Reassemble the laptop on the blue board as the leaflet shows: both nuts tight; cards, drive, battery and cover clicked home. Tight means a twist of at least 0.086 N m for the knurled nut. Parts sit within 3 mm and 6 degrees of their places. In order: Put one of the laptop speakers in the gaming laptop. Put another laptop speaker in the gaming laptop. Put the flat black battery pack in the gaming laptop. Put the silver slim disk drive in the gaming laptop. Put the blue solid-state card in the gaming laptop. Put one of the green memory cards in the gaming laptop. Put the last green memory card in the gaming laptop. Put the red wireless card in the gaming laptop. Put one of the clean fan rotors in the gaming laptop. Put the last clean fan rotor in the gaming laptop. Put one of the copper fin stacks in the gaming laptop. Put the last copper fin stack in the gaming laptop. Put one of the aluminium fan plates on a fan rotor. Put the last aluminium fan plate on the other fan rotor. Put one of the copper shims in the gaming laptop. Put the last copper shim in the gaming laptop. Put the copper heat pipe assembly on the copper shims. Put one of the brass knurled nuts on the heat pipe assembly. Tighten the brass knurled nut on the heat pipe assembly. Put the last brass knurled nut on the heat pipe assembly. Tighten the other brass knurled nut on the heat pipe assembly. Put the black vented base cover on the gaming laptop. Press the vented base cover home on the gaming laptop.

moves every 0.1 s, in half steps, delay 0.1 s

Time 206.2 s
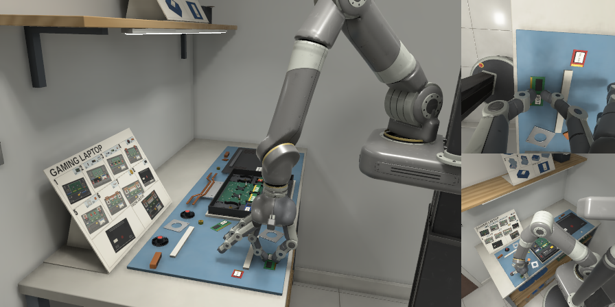C519 R532639459499600500403500523007t500485676i530625657m500515679r470625657e567479481

Rt500505497i500495504m500489495r500495504
Rt500508496i500493506m500485493r500493506
R504498499499500498500i500493506m500484493r500493506
R504484499i500492506r500492506
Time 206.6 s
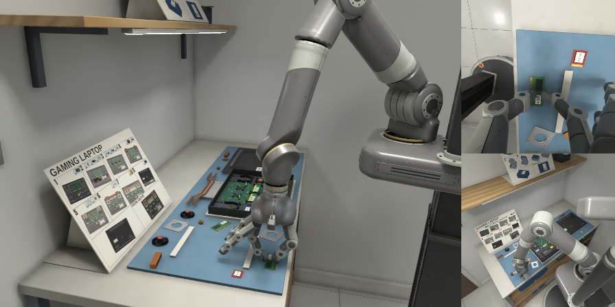C519 R533639459500600500403500523007t500485676i530619661m500515679r470619662e567479481

R500476500i500492506r500492506
R501478502i500492506r500492506
R501486502i500492505r500492505
R498490501i500492505r500492505
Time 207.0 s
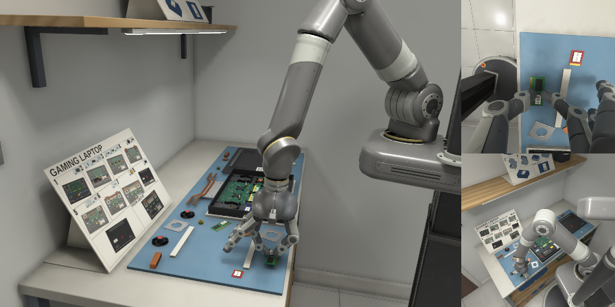C519 R533634459500600499403500523007t500485676i530610668m500515679r470610668e569476483

R500494500i500492505r500492505
Ri500492505r500492505
Ri500492504r500493504
hold
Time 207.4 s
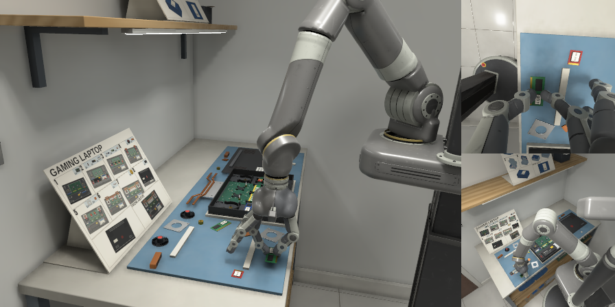C519 R533633459500600500403500523007t500485676i530601674m500515679r470601674e570475483

hold
Ri500496501r500498501
hold
hold
Ri500506497r500506497
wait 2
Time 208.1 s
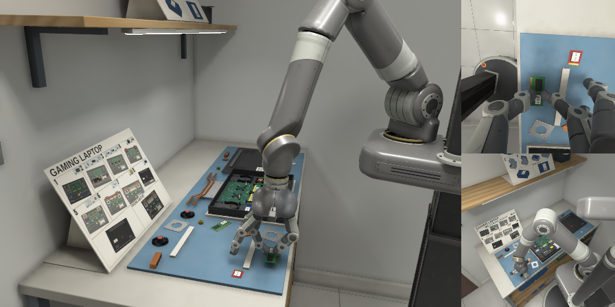C519 R533633459500600500403500523007t500485676i530597675m500515679r470600674e569476483

Ri500506497r500506496
Ri500506497r500506496
Ri500506497r500506496
Ri500506497r500506496
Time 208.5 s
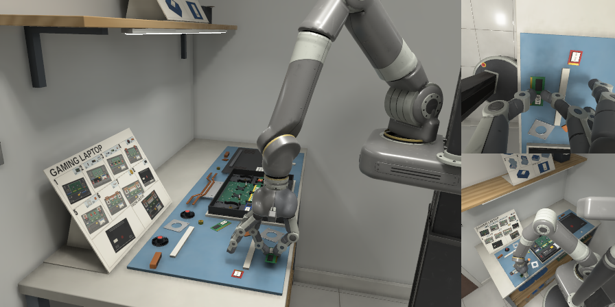C519 R533633459500600500403500523007t500485676i530604671m500515679r470607670e569476483

Ri500506496r500506496
hold
hold
R500476506500496500500
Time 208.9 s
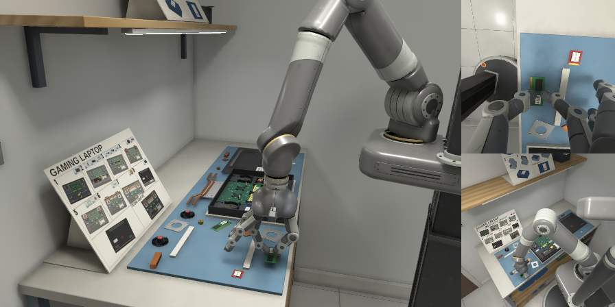C519 R533633459500600500403500523007t500485676i530610667m500515679r470613666e569476483

R497456520500488500500
R496460543500460500500
R494478566500430500500
R494492579500416500500
